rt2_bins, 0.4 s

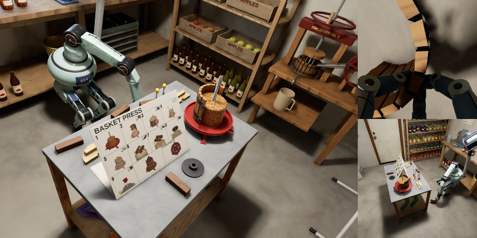R 370 212 143, 2 -10 -99, -26 96 -10, 6, tips 0 -15 146, 5 7 144, -6 7 143. Base. Camera 1458 -815 1634, -41 63 -66, 75 65 15

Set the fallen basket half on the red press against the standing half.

0 129 128 176 128 128 128 200 128 130 126 126 127 125 131 127 125 128 128 128
